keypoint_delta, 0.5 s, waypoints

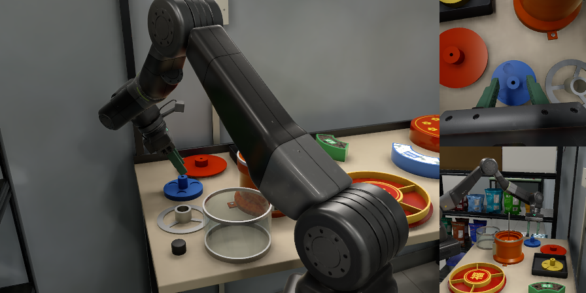R -118 485 1046, 46 88 9, 21 0 -98, 47. Camera 1364, -1 38 92, 100 3 0

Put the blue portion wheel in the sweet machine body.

R503540500499501501499501502
